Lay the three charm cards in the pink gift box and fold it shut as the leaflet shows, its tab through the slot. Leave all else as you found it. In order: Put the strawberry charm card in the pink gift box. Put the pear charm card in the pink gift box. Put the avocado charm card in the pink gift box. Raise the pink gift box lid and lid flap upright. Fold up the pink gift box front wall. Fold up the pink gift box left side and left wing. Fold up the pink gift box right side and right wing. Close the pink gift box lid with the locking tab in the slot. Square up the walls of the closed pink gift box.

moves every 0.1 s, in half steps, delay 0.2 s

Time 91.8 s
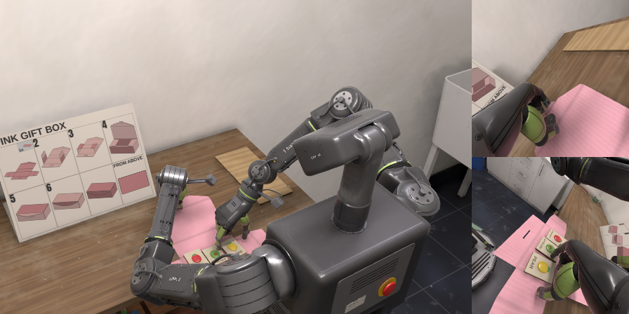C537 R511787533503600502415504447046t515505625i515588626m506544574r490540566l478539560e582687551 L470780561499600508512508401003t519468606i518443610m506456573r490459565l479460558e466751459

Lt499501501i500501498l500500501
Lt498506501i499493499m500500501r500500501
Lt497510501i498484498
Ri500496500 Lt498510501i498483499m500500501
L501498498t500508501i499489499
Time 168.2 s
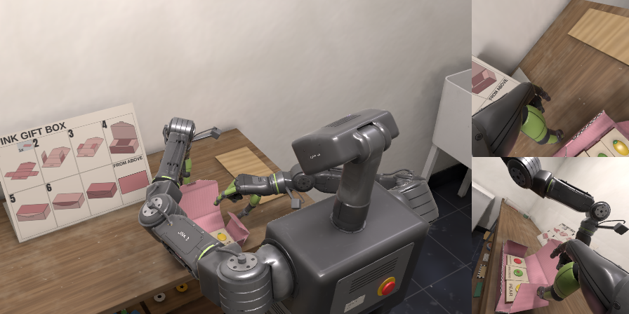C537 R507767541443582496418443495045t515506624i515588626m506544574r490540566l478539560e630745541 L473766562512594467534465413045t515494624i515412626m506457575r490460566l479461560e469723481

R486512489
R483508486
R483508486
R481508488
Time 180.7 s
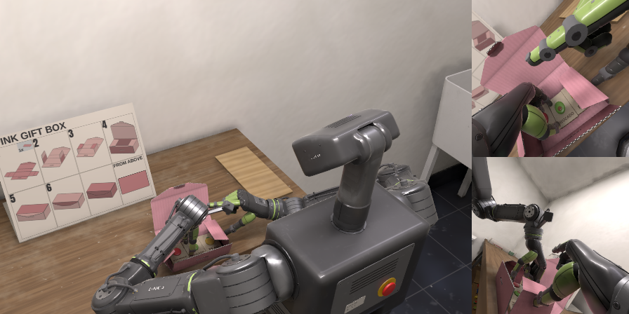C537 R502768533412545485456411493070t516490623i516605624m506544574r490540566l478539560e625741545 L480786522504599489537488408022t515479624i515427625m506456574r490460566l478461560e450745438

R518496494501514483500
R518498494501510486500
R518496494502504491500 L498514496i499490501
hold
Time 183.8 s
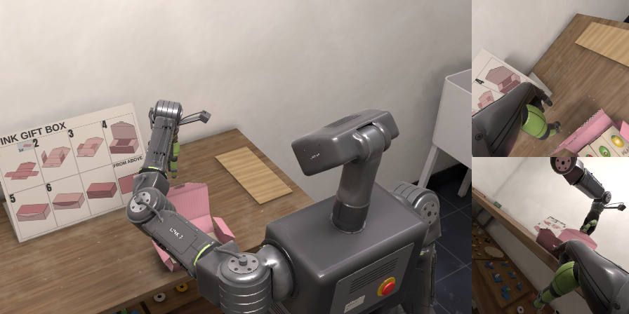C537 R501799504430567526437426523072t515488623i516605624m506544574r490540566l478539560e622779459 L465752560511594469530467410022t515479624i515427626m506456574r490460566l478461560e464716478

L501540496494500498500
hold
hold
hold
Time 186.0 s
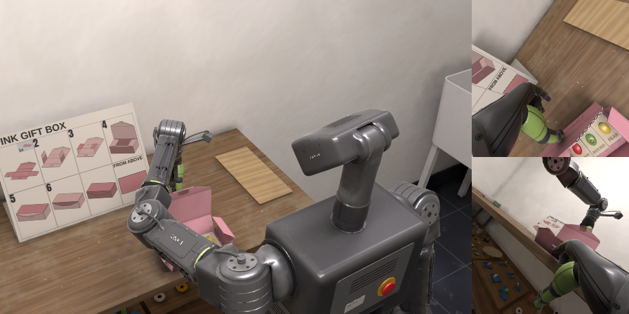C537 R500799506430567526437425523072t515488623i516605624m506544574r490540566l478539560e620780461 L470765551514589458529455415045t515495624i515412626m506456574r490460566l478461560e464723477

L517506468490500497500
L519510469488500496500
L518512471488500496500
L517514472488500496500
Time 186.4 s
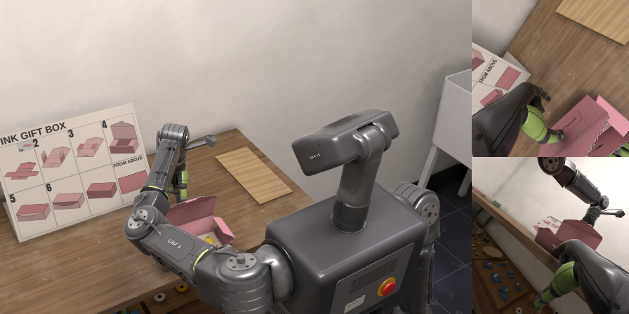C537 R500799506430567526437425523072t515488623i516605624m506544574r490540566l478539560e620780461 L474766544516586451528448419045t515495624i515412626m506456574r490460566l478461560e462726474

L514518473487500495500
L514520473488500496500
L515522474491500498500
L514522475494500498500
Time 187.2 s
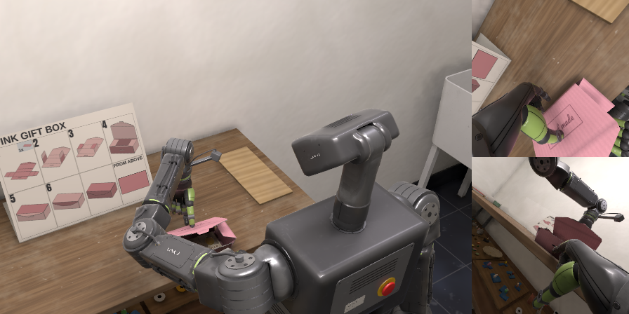C537 R500799506430567526437425523072t515488623i516605624m506544574r490540566l478539560e620780461 L479774533520577440525437427045t515495624i515412626m506456574r490460566l478461560e462732471

Lt500499500
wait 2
Lt500498500
L502498497502500501500t500494500i500504500
R502498501i499501500 L505498494506500502500t500495500
R500498503 L506500489510500503500t500499500i499500500
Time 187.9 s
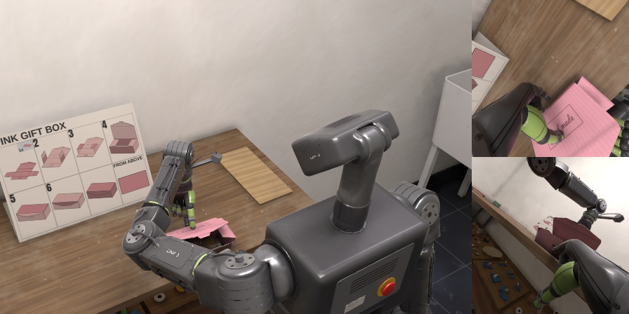C537 R500799506430567526437425523072t515488623i516605624m506544574r490540566l478539560e620780461 L480775532521577440525436427046t515495624i515412626m506456574r490460566l478461560e462733470

R499498502 L507502485515502504500t501496500i500502500m500500499r500500499l500500499
R499498502i499502499 L508502483518502506500m500500497r500499498l500500498
R499498502i499503499 L507502485519500508500r500500497
R499500502 L506504489519498505500t500496500i500502500m500500498r500500498l501500498e480510467
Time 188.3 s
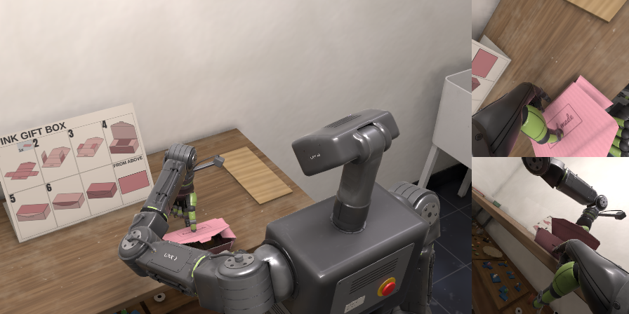C537 R500799507430567526437425523071t515488623i515604624m506544574r490540566l478539560e620780461 L481775530518582445526442422042t515493624i515415626m506456574r490460566l478461559e459735466

R499500502i500504499 L505504491519500505500t500499500i500499500m500500502r500500502l501500502
R499498502i500503499 L505504491516500505500i500499500m500500503r500500502l500500502
R500496503 L506504492512500504500r500500502l500500502
R500498503 L505502494509500502500
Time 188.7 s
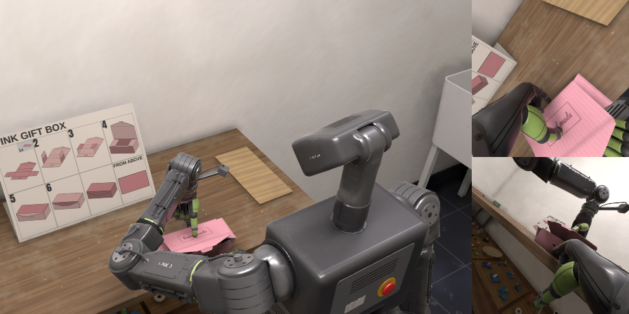C537 R499799507430567526437425523072t515488623i515605624m506544574r490540566l478539560e619780462 L482776529514590458528456415037t515489624i515417626m506456572r490460564l479461558e455738459

Lt500501501
hold
L503500500t500502500
hold
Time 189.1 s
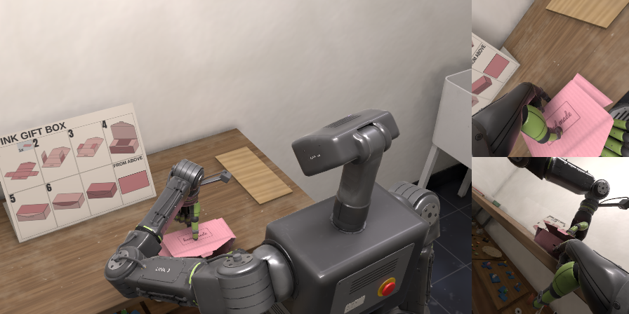C537 R499799508430567526437425523072t515488623i515606624m506544574r490540566l478539560e619781462 L482777528512593464529462412038t515489624i515416626m506456574r490460566l479461560e454739455

L502500497502500501500t500498500i500503500m500500499r500500499l500500499
L502502497503500502500m500500497r500500498l500500498
L501506498506500502500
L500508497506498502500m500500498r500499498l501499498
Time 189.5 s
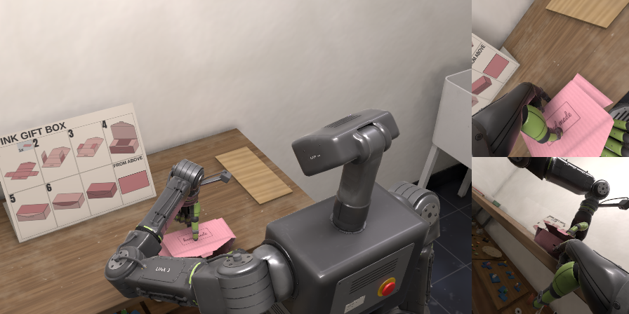C537 R499799508430567526437425523072t515488623i515606623m506544574r490540566l478539560e619781462 L482777528512593464529462412039t515490624i515416626m506456574r490460566l478461559e454740455

Ri500501500 L501508496506498502500m500500499
L501508496m500500499
L501506496503500502500
Ri499500500 L501504498
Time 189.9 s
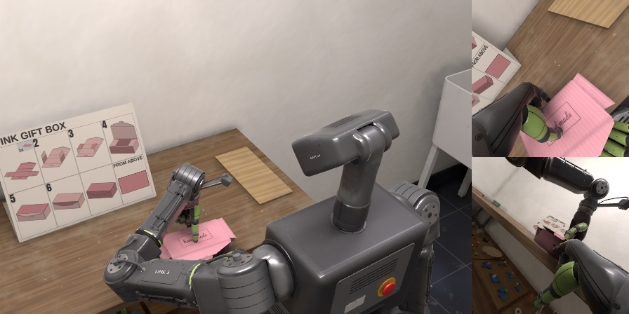C537 R499799508430567526437425523072t515488623i515607623m506544574r490540566l478539560e619781462 L482779528511594468531467411038t515490625i515417625m506456571r490459563l479460557e453741453

hold
Ri499499500
hold
hold
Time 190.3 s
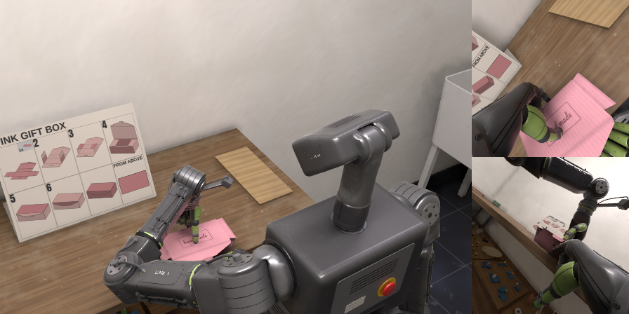C537 R499799508430567526437425523073t515488623i515607623m506544574r490540566l478539560e619781462 L482779528510595470531468410038t515490625i515417626m506456571r490459563l479460557e453741453

hold
Re502500507
R500498500e504502511
Ri500499500e504502511
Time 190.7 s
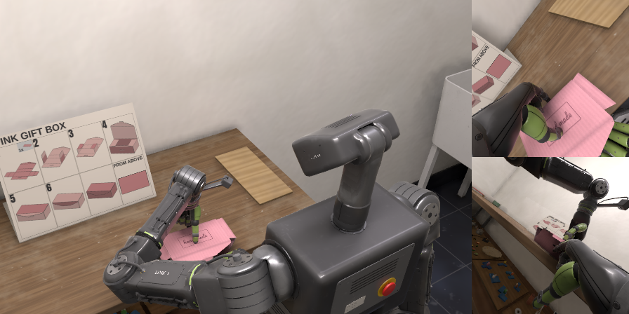C537 R499799508430567526437425523072t515488623i515606623m506544574r490540566l478539560e619781462 L482779528510595469531468410038t515490625i515417626m506456571r490459563l479460557e453741453

Re504502511
Ri500499500e504500511
Re504500511
Ri500498501e504502511
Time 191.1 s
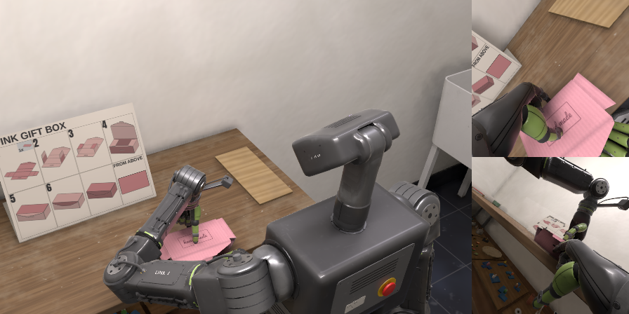C537 R499799508430567526437425523072t515488623i515605623m506544574r490540566l478539560e620781465 L482779528510595469531468411038t515490625i515417626m506456571r490459563l479460557e453741453

R501498498i500496501e504502511
Rt500502501i500493503e504500511
R513488490t500511501i500482502e518496504 L501504496
R528476477t500512501i500485501e533492490 L501506496500502500500
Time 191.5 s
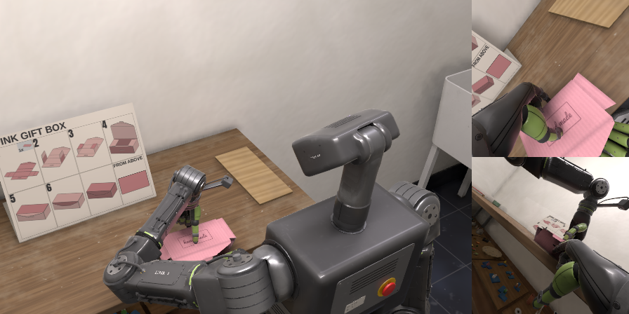C537 R499799508430567526437426523071t515488623i515603624m506544574r490540566l478539560e621781467 L482779528510595469531468411038t515490625i515417626m506456571r490459563l479460557e453741453

R527470473498500499500t500513501i500492499 Lr500500499
R508472476i500494499
R494470475498498496500i500498499
R488460470498496496500t500502498i500496500
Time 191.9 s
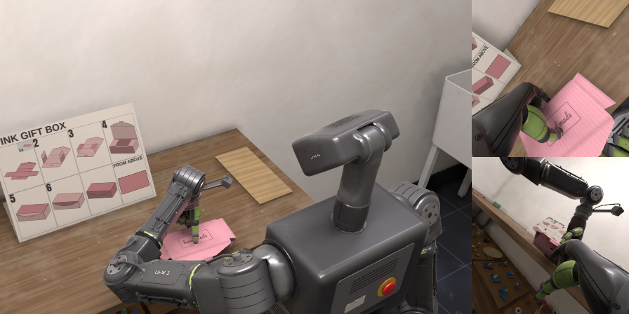C537 R503795504430567526437426523050t515500626i515586626m506544574r490540566l478539560e626780466 L482779528510595469530467410038t515490625i515417625m506456571r490459563l479460557e453741453

R489452479500496497500t500508499i500497500
R492448491498496499500t500499500i500498500
R489454507498494499500t500501500i500495500m500500498r500500499l501500498
R487466523500492500500t500504500i500499500m499500500r499500500l501500500
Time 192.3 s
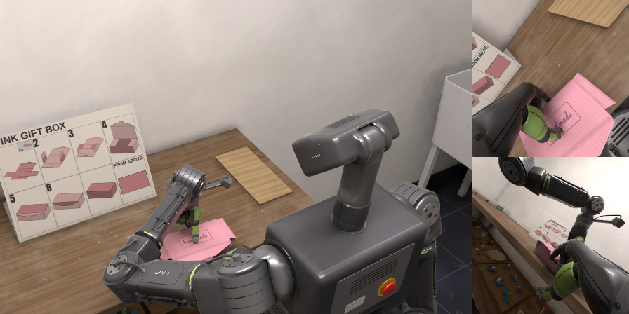C537 R501787499432569524435428523041t515507624i515582625m506544574r490540566l478539560e625780466 L482779528510595469530467410039t515490625i515417625m506456571r490459562l479460557e453741453

R486482527t500503500m500500501r500500501
R489500524t500504500m500500501r500500501
R493510515500498500500t500502500i500498500r500500499l500500499
R498514506t500501500i500501500r500500499l500500499
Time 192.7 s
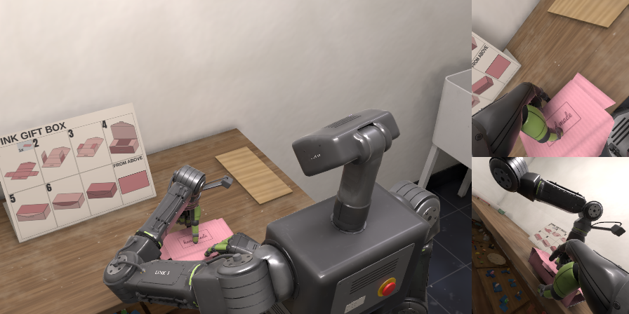C537 R499780502431570520433428520036t515510625i515579625m506544574r490540566l479539560e622782477 L482779528510594469530467410039t515491625i515417625m506456571r490459562l479460557e453741453

R500514500t500502500l500501500
R501512498r500500501l500500501
hold
hold
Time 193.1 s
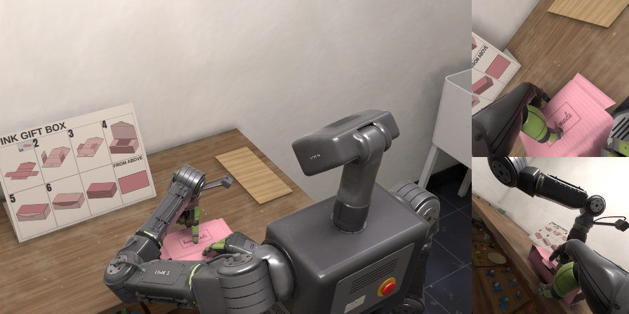C537 R498783505431570520433428520035t515512625i515580625m506544574r490540566l479539559e622782480 L482779528510594469530467410039t515491625i515417626m506456571r490459562l479460557e453741453

R501504498
R502508497i500499500
R502512497500502500500
R501516496500504500500
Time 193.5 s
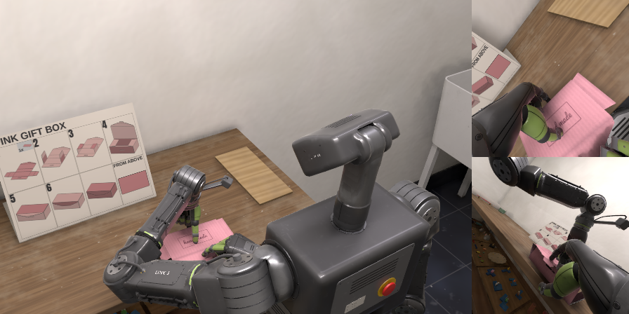C537 R498784505431570520433428520034t515513625i515581625m506544574r490540566l479539560e622782479 L482779528510594469530467410039t515491625i515417626m506456571r490459562l479460557e453741453

R500518497500508500500i500496500
R497522500500510497500i500494500
R495524503498510496500i500492500
R495526506498508496500i500490500
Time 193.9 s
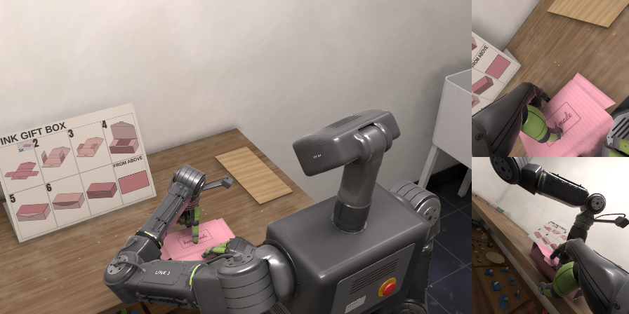C537 R498786504430568522435427521036t515513625i515585625m506544574r490540566l479539560e622782474 L482779528510595469530467410039t515490625i515417626m506456571r490459562l479460557e453741453

Ri501489500
Ri501487500
R499508504498502496500
Ri499496500
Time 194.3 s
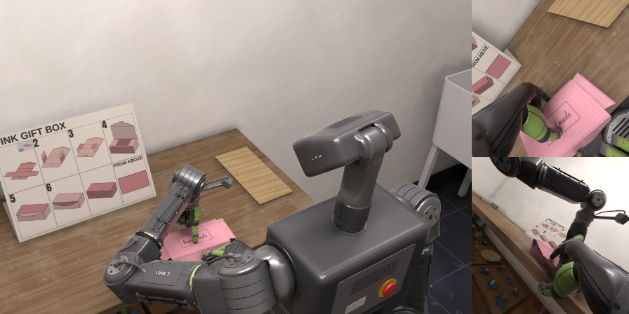C537 R497788504432568526436427524034t515513625i515582625m506544574r490540566l479539560e620781468 L482779528510595469530468410038t515489625i515416625m506456571r490459562l479460557e453741453

Ri499501501
L501506496503500500500
R499500504500504500500i499503500 L501504496508500503500
R497502508500506500500 L501502496512500504500
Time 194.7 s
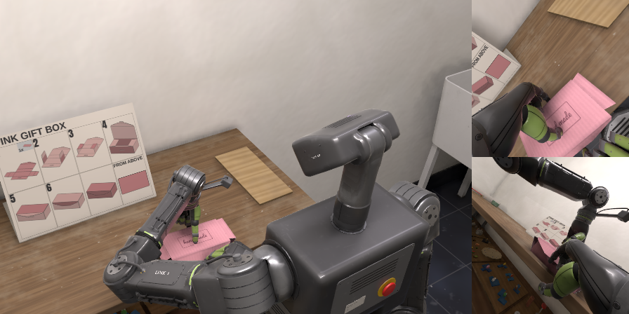C537 R497790505433569526435428525030t515514625i516573625m506544574r490540566l479539560e620781468 L482779528510594469530467410038t515490625i515417626m506456571r490459562l479460557e453741453

R497502508500508500500i498504500 L501502496515500504500t500497500
R497500508500508500500i498506500 L501502496512500504500
Ri498508500 L501502496500500500500
Ri498509500 L501502498490500497500i500502500
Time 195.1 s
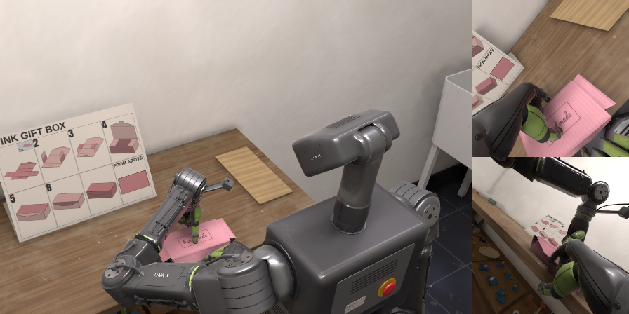C537 R496790505434569528436428527030t515514625i516573625m506544574r490540566l479539560e618781464 L482779528508597476531474408038t515490625i515418626m506456571r490459562l479460557e452742450

R501492506i498510500 L503500500487500497500i500502500
R500486503i498510500 L504498498487500497500r500500501
R502484501i498510500 L504498495487500497500t501501500i501503500m500500501l500501501
R502484501 L504498495488500496500
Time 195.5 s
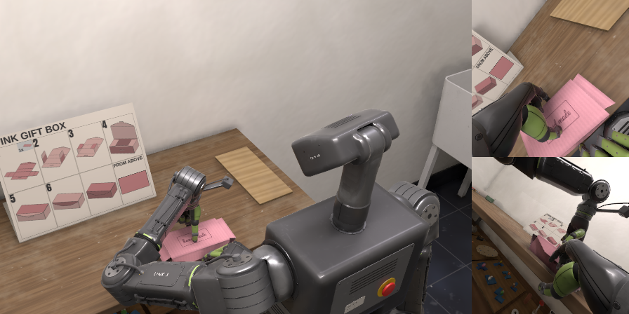C537 R496790506434570529437428529031t515514625i515577625m506544574r490540566l479539560e617781463 L482778528510595472530470410036t515487625i514415625m506456571r490459562l479460557e453741452

Ri499509500 Lr500500501
R499492502i499509500 Lt500501500m500500501
Lt500499500i500506500
Ri499509500 Lm500500499r500500499
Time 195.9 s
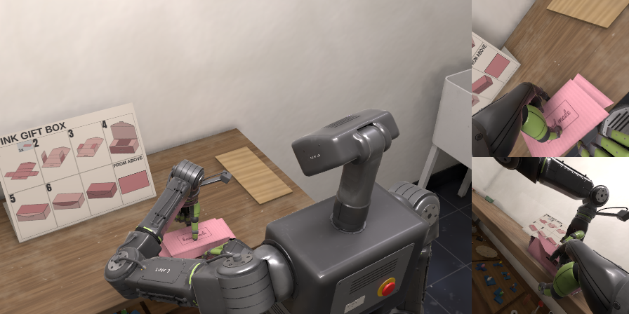C537 R496788506435570529436428529033t515514625i515579625m506544574r490540566l479539560e617781463 L482777528512593465530463412037t515487625i515414625m506456571r490459564l479461558e454740455

Ll500499499
Ri499509500
Ri499509499
hold
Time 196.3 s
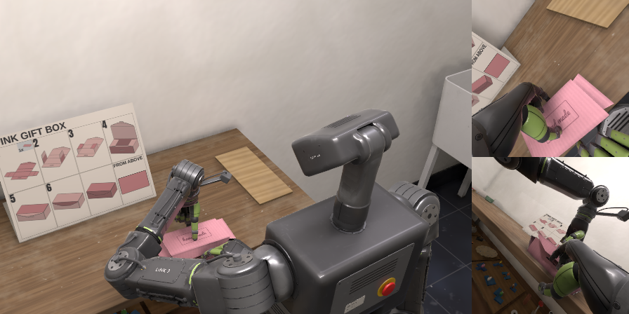C537 R496788506435570529436428529033t515514625i515580626m506544574r490540566l479539560e617781463 L482777528512593465530463412037t514487624i514414625m506456571r490459563l479461557e454740455

Ri499509499 Li501505500
R500494503
R500496503 L504502495502500501500t501500500
R500498503 L504504495503500502500
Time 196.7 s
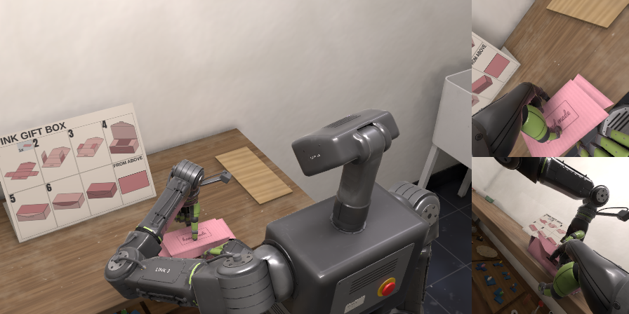C537 R496788506435570529436428529033t515514625i515580625m506544574r490540566l479539560e617781463 L482777528512593465530463412037t514487624i514414625m506456571r490459563l478460557e454740455

R499498504i499508500 L504504495504500501500
Lm500500501l501501501
Lt501500500i500504500r500500501
Lt501501500
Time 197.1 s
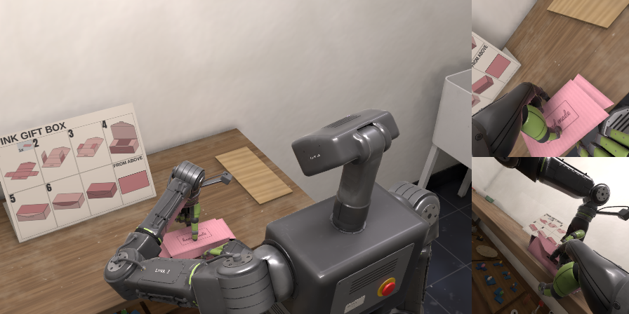C537 R496789506435570529436428529034t515514625i515581625m506544574r490540566l479539560e617781463 L482777528511593466530465411037t514487624i515414625m506456571r490459563l478460557e454740454

Ri499507500
Li501503500m500500501
Lr500500501
Ll500500501
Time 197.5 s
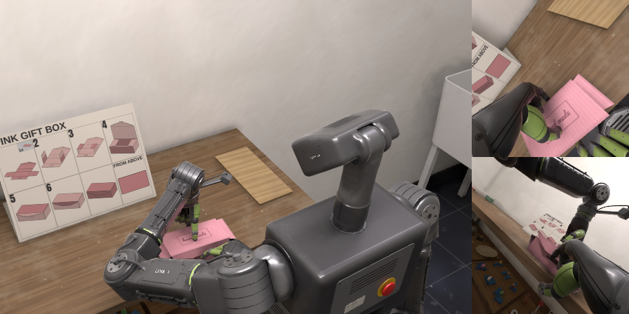C537 R496789507435570529436428529034t515513625i515581625m506544574r490540566l479539560e617781463 L482778528511594467530465411037t514488624i514414625m506456572r490459564l479461558e453740454

R499494502 L504502495502500501500
R499496502 L504504495
R499496504i499506500 L504504495503502502500
R499496504 L504504495m500500501
L504504495502500501500
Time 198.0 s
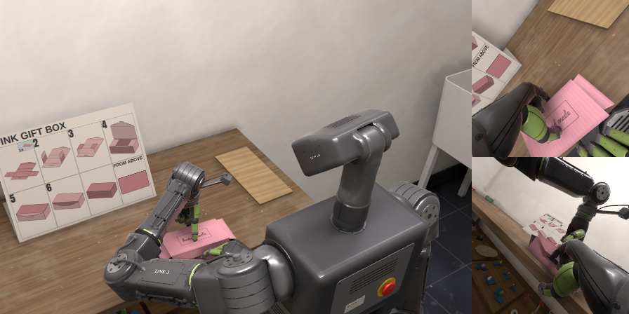C537 R496789507435570529436428529034t515513625i515581625m506544574r490540566l479539560e616781463 L482778528511594467530465411038t514488624i515414625m506456572r490459565l479461559e453740454

hold
hold
R500494503
R499494504i498507500
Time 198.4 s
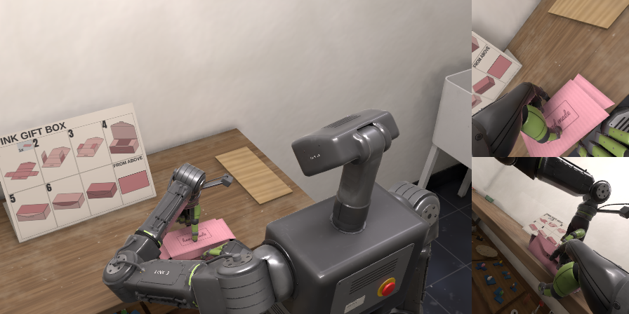C537 R496790507435570529436428529034t515513625i515580625m506544574r490540566l479539560e616781464 L482778528510594469530467411037t514488624i515414625m506456573r490459565l479461559e453741453

R498494506
hold
hold
R500494503
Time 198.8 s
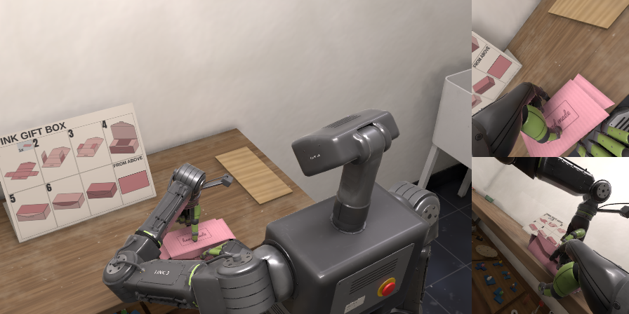C537 R495790507435570529436428529033t515513625i515580626m506544574r490540566l479539560e616781464 L482778528510594469530467411037t514488624i515414625m506456573r490459565l479461559e453741453

hold
hold
R500494503
R500496503 L504504495503500500500
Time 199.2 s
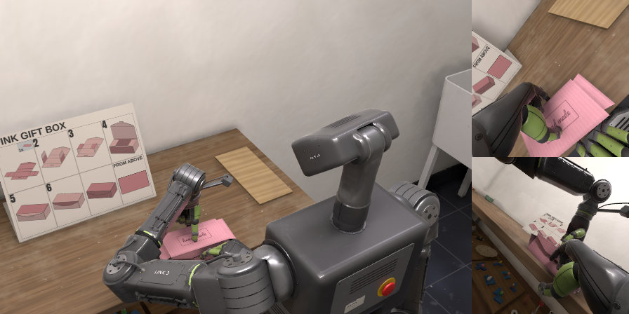C537 R495790508435570529436428529034t515513625i515580626m506544574r490540566l479539560e616782464 L482778528510594469530467410037t514488624i515414625m506456573r490459565l479461559e453741453

R499498504
R498498506 L504504495503500502500
R499500507 L502506497
hold
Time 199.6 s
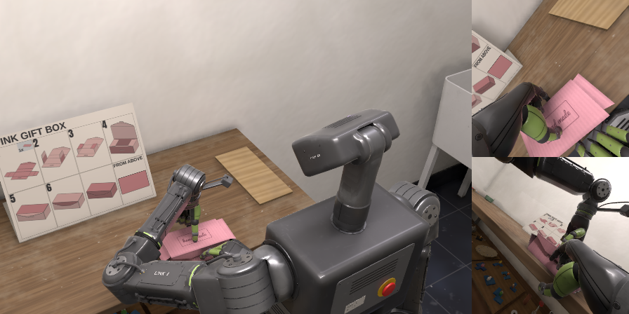C537 R495790508434570529437428528034t515513625i515580626m506544574r490540566l479539560e616782464 L482778527510595470530469410038t514488624i515415625m506456573r490459565l479461559e453741453

hold
Ri499506499
R500494503
Li500504500m500500499
R500496503 L502504497
R499496504i499505500 L502506497503500500500
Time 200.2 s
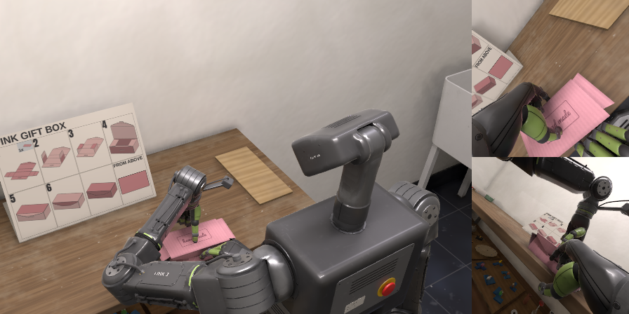C537 R495791508434570529436428529034t515513625i515581625m506544574r490540566l479539560e616782465 L482778527509595471531470410038t515489624i515415625m506456573r490459565l479461559e453741452

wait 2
Li501502500
hold
R502496501
R502496497 Li500502501
R505496494 Lm500500501
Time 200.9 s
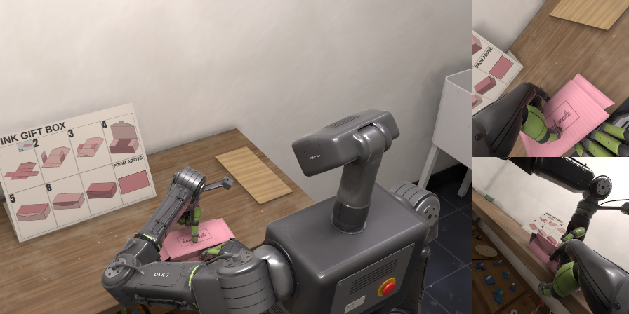C537 R495791509434570529436428529034t515513625i515580625m506544574r490540566l479539560e615782465 L482779528509596472530471409038t514489624i515415625m506456572r490459565l479461559e453742452

R507496488
R511498483 Lt500497500i500504500m500500499
R514500475500502500500i501497501 Lt501497500r500500499l500500499
R516502470i501495500 Lm500500498r500500498
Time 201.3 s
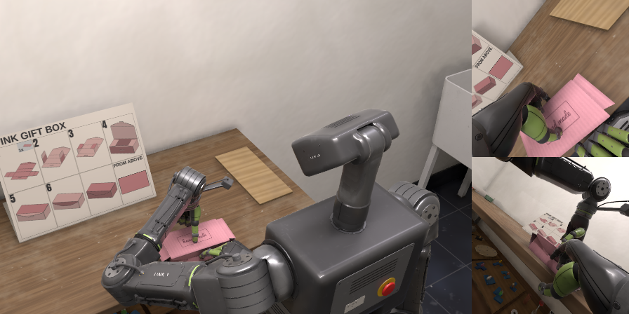C537 R496791507434569529437428529036t515513625i514585625m506544574r490540566l479539560e616781463 L482779528510596472530471409039t514489624i515415626m506456573r490459565l479461559e453742452

R516500470500502500500 Li501504500l500499498
R515500474500502500500 Lm500500499
R510500485
L502504497
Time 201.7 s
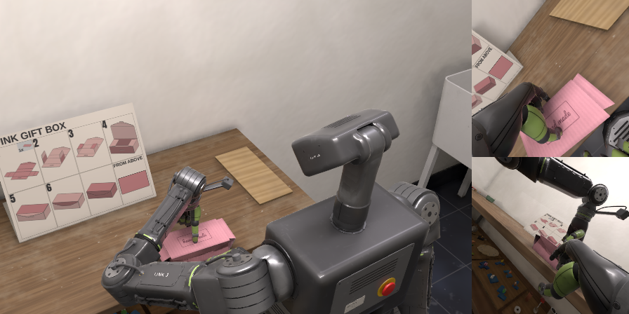C537 R499791501435569530437428530034t515513625i515581625m506544574r490540566l479539560e618779455 L482779528510596472530471409038t514489624i515416625m506456571r490459563l478461557e453742452

hold
hold
Rt500492500i500508500 L501500498t501497500i500503500
R503498500 L500496500t501501500i500499500m500500501r500500501l500500501
R508490506500498500500 L493484502t500505500i500496500m500500503r500500502l500501503
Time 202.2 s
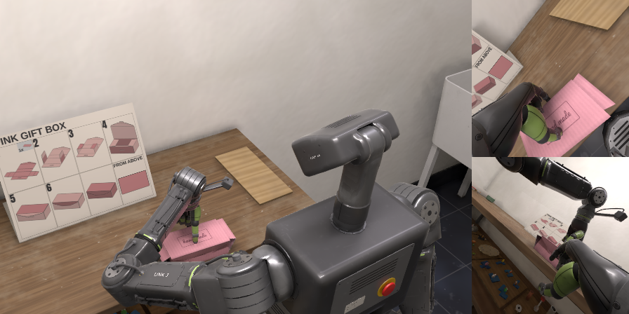C537 R500791500435570531437428530034t515513625i515581625m506544574r490540566l479539560e619778452 L482779528510596472530471409039t515490624i515416625m506456571r490459563l478460557e453742452

R513478515500494497500i500501500 L484470500502502501500t500506500i500495500m500500503
R523462528498488496500 L475460493507508501500r500500502
R532450540497484495500 L468458485515516497500m500500501
R536448548496476492500 L469468478528526494500
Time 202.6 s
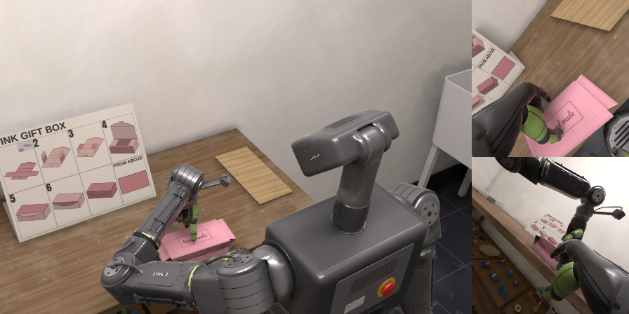C537 R501789501435570529436429529045t515506625i515588625m506544574r490540566l479539560e621779458 L480776528509596472530471409044t515494624i515413625m506456573r490459565l478461559e452740452

R535454553497468490500 L471480475536534493500
R530466556497462488500 L474486475538536494500e472498402
R524476560497458485500 L476490476538536494500
R515484568497462488500 L476492476539538492500
